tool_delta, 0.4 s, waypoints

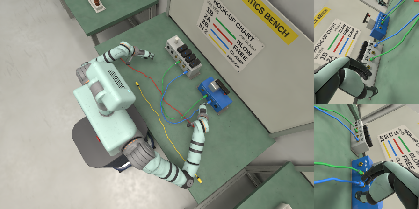R 334 1074 336, 38 90 23, 6 -27 96, 26, tips 13 20 104, 20 59 105, 5 58 105. L -11 1075 708, 35 90 28, -94 34 10, 26, tips 13 -20 105, 20 -59 105, 5 -59 105. Base. Camera 1183, 4 95 32, 100 -4 0

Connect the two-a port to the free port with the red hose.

R518470502521504536501t500500500i500501500m499500500 L467607497475497457501t500500500i500500500m501499500 B500500500
